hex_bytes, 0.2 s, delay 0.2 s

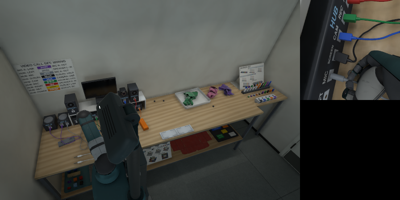R -629 1247 1044, -79 47 40, 57 80 20, 0, tips 17 40 106, 19 55 108, 7 44 66. Base. Camera 1282, 2 66 75, 100 -3 0

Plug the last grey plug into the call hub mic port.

82B7FC825800800800FFE80481D7ED8017F47FE800800800800800800
